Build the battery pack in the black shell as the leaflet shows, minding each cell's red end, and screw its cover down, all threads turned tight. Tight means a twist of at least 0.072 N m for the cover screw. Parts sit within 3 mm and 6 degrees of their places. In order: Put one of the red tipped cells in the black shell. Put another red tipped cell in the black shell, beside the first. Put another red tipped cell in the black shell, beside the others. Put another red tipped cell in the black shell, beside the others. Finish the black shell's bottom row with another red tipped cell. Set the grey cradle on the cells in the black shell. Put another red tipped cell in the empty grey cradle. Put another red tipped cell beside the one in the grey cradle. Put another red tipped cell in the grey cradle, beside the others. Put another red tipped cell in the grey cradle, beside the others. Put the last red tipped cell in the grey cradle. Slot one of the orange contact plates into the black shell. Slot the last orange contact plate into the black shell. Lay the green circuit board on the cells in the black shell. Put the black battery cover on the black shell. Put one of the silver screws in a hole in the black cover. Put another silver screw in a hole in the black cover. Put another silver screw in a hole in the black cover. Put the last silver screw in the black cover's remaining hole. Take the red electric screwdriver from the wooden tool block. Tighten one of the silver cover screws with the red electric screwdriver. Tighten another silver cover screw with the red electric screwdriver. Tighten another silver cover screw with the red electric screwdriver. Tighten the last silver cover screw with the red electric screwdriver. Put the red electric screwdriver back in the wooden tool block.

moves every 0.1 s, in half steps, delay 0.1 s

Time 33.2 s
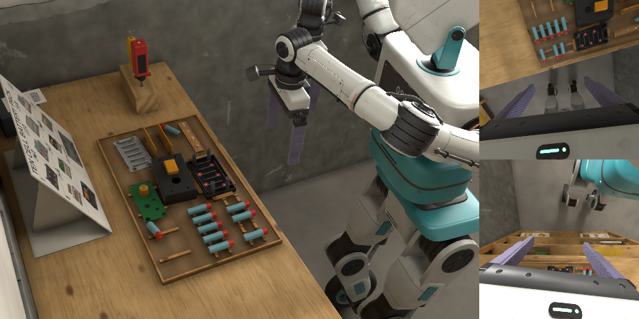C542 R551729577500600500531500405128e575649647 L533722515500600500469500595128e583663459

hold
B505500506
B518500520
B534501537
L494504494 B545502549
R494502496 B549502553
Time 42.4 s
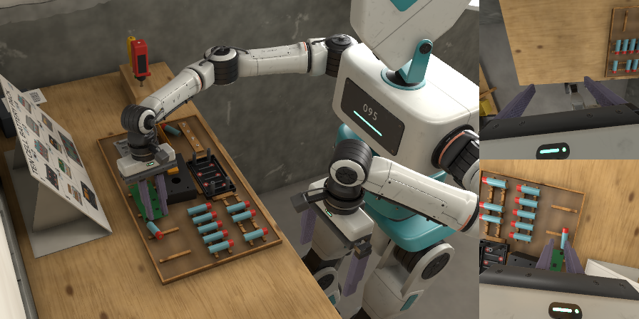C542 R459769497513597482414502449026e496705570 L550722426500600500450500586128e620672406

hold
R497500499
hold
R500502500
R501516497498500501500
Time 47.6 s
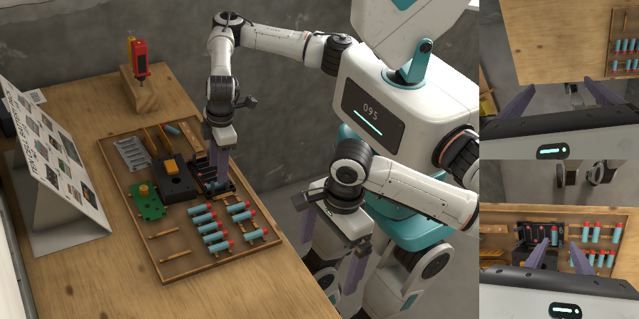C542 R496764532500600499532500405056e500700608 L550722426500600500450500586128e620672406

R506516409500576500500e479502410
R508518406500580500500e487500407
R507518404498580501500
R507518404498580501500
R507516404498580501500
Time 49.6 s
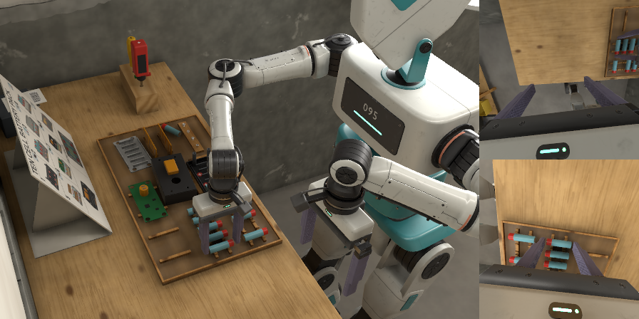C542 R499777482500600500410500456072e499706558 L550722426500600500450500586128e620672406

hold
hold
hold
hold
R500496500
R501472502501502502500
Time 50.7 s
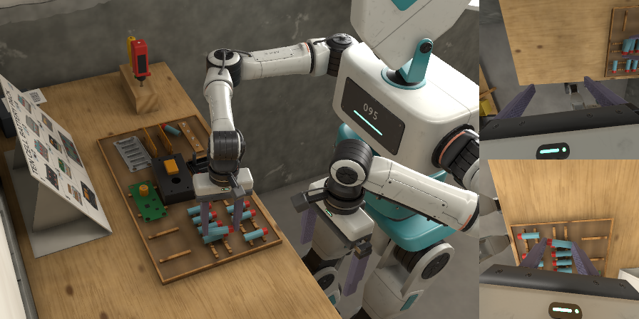C542 R498767488499600499401499483064e498702562 L550722426500600500450500586128e620672406

R494496555499584498500
R494498555501584497500
R494498555502584499500
R494498555500584500500e495492553
R494496555500584500500
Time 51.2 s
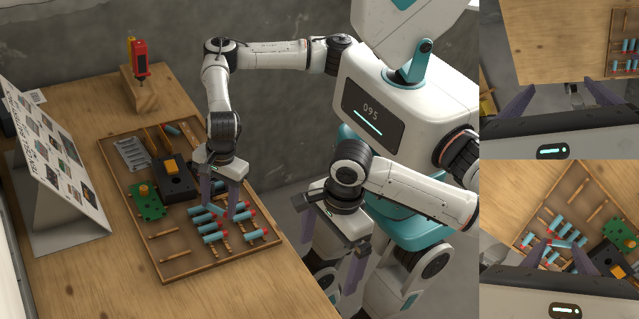C542 R497766503499600500420500560064e495702577 L550722426500600500450500586128e620672406

R493496553500584500500
R495496553501584497500
R496496554501584497500
R494496555500584500500
R494498555500584500500
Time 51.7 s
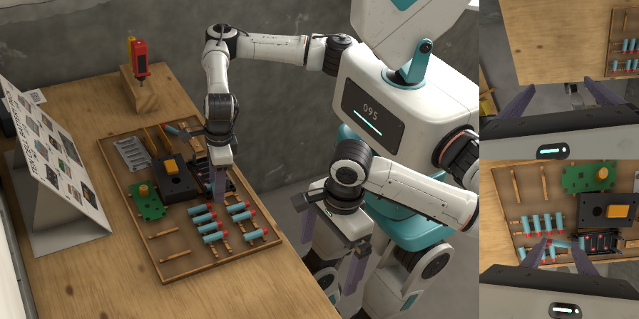C542 R495765518499600500489500599064e496701592 L550722426500600500450500586128e620672406

R494498555500584500500
R494496555502584499500
R493496553501584497500e513494550
R495498553499582498500e520494550
R496504548500574500500e518496547
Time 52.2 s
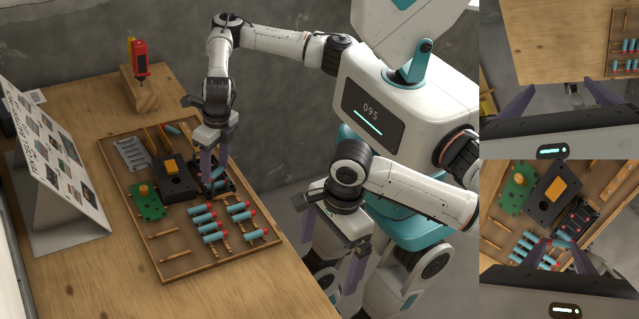C542 R494764533499600500564501577064e500701607 L550722426500600500450500586128e620671406

R495516542500564500500
R497532527502542499500
R498542513502520499500
R499528504
hold
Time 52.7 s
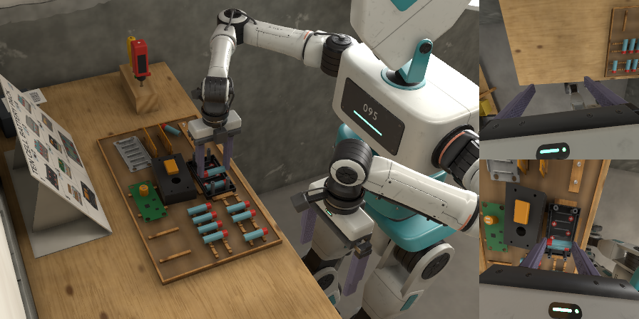C542 R493771541500600500590500544064e503702616 L550722426500600500450500586128e620672406

R500500500
hold
R500502500
R502512499
R502524499
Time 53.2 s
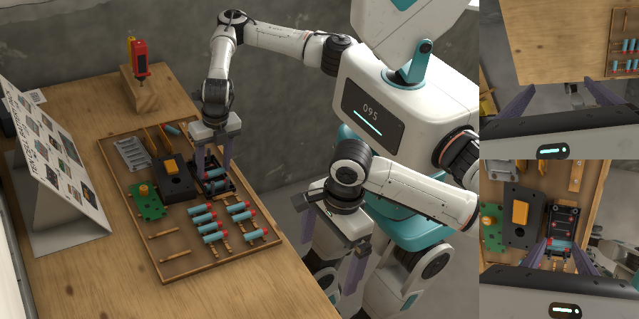C542 R493772541499600500590501544064e503703616 L550722426500600500450500586128e620672406

R501528497
R500526500500500500510
R500516500498500501508
hold
hold
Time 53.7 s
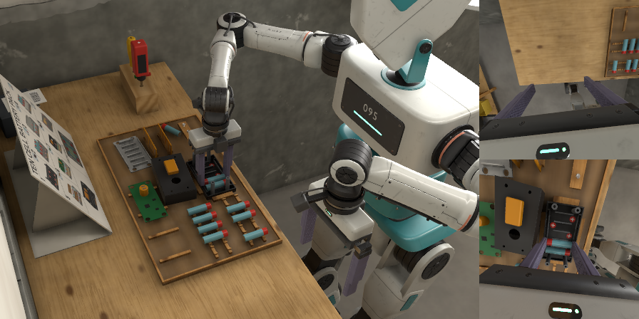C542 R493778541499600500590501544064e503705616 L550722426500600500450500586128e620672406

hold
hold
R500494500
R499472498
R499450490
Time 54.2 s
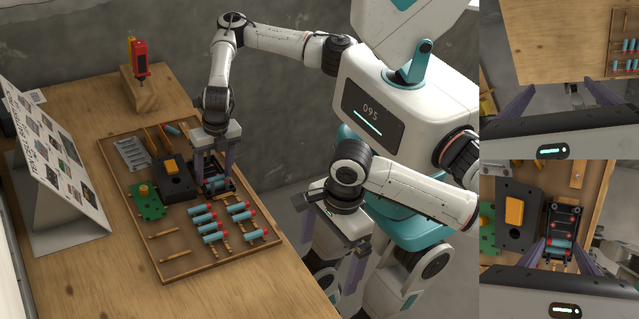C542 R493777541499600499590501544072e503705616 L550722426500600500450500586128e620672406

R496452463
R491466431
R488484405
R485496391
R485502391500502500500e480496388
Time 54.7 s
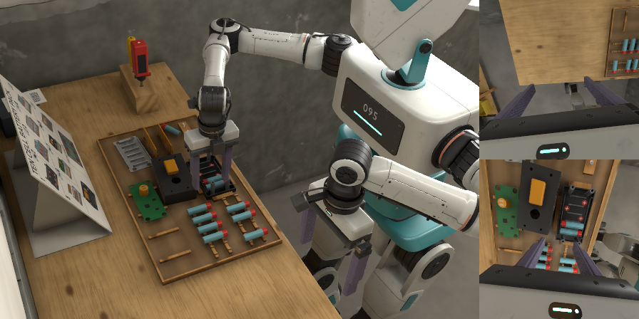C542 R491767524500600500590501544072e498702602 L550722426500600500450500586128e620672406

R487506401e490494404
R492520433e497508437
R495532468e500518470
R498524488e501512489
Re500502500
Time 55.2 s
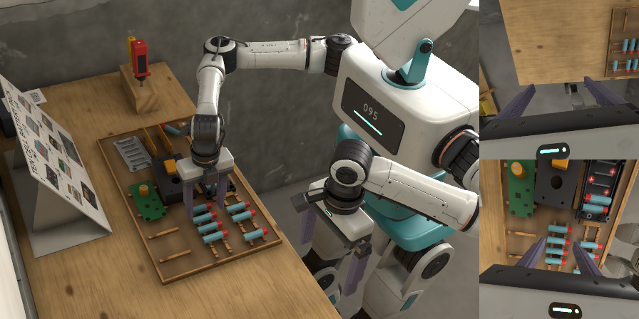C542 R488772505500600500590500543072e495704580 L550722426500600500450500586128e620671406

hold
hold
R498516501
R498532501
R498526501
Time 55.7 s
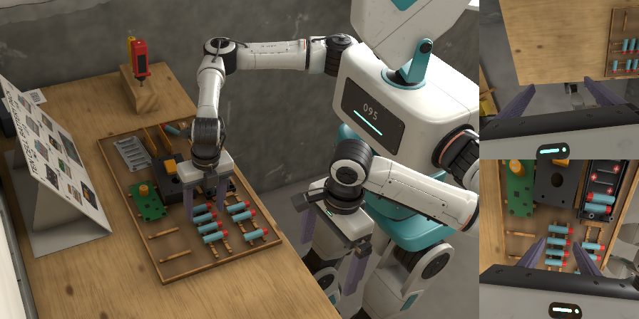C542 R488775505499600500590501543072e495705580 L550722426500600500450500586128e620672406

R500510500500498500487
hold
hold
hold
hold
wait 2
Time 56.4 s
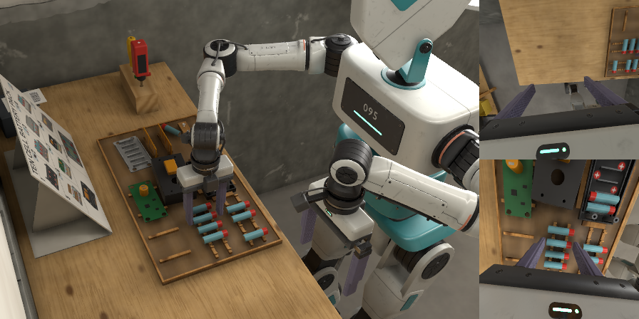C542 R488777505499600500590501544072e495706580 L550722426500600500450500586128e620672406

hold
hold
hold
R501494502
R499468504
R500442513
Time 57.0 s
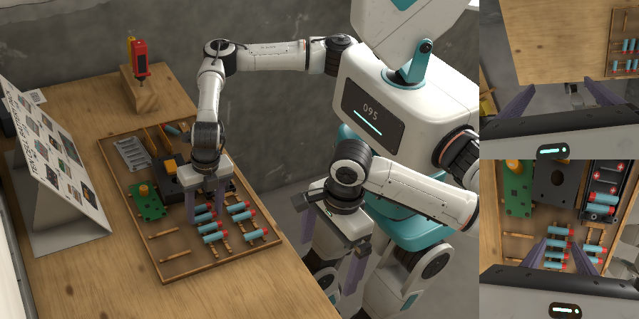C542 R488776506499600500590501544064e495706581 L550722426500600500450500586128e620672406

R503442546
R505458583
R506478610
R507494623
R507504623
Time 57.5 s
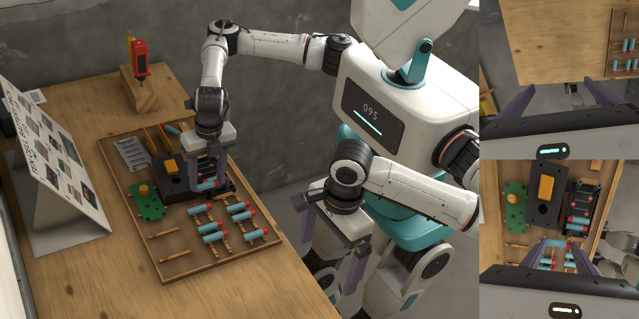C542 R489765525499600499590502544064e497701597 L550722426500600500450500586128e620672406

R506512610
R505528575
R502540537
R500530513
hold
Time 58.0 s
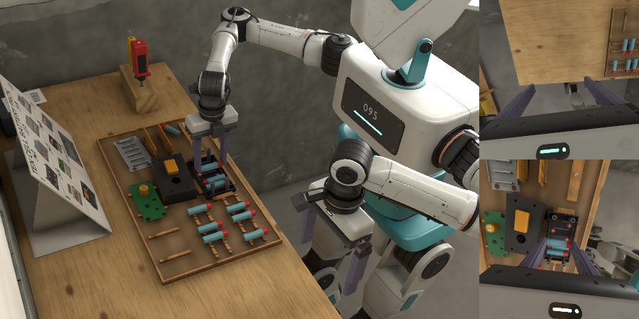C542 R491770546499600499590501544064e506703620 L550722426500600500450500586128e620672406

hold
hold
R500514500
R500528500
R500530500e499502498
R500524500500500500510
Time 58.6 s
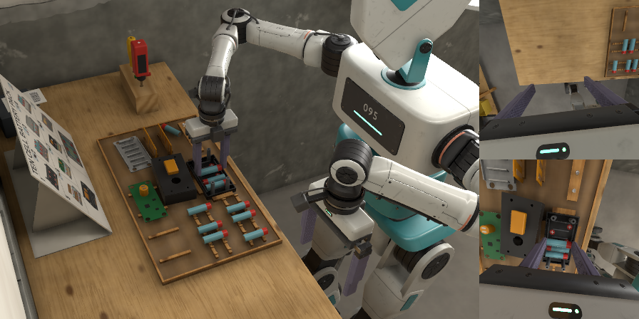C542 R491775546500600500590501544064e506705620 L550722426500600500450500586128e620672406

R500514500500500500508
hold
hold
R500496500
R499474498
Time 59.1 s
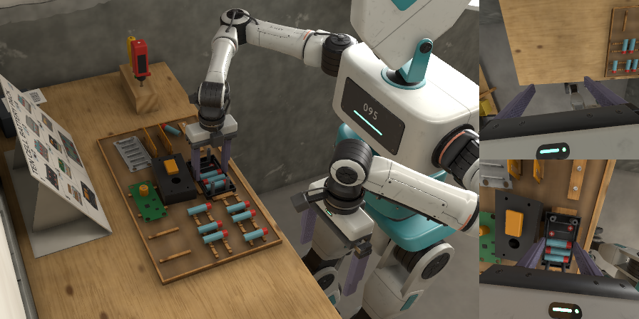C542 R491778546500600500590500544072e506705620 L550722426500600500450500586128e620672406

R500450494
R502444474
R503450448
R503476418
R503504399
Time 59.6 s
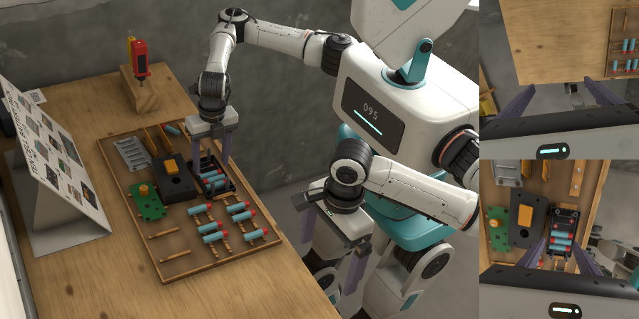C542 R491768542500600500590501544072e503702615 L550722426500600500450500586128e620672406

R502520391
R504522389e478504395
R504520391
R503518398
R502516419
